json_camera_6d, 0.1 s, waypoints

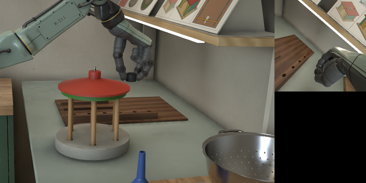R -18 -51 1210, -6 97 25, 91 -6 42, 23, tips 19 34 149, 31 75 150, 8 77 149, -13 52 68. Base. Camera 436, 5 -97 -25
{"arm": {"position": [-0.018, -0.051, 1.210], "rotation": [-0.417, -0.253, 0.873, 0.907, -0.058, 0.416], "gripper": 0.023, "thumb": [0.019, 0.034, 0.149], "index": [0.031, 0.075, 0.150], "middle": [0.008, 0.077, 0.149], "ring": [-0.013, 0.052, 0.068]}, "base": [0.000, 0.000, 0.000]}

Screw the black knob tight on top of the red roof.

{"arm": {"position": [-0.016, -0.084, 1.202], "rotation": [-0.410, -0.252, 0.877, 0.910, -0.054, 0.410], "gripper": 0.008, "thumb": [0.022, 0.052, 0.144], "index": [0.029, 0.065, 0.147], "middle": [0.008, 0.070, 0.147], "ring": [-0.013, 0.052, 0.068]}, "base": [0.000, 0.000, 0.001]}
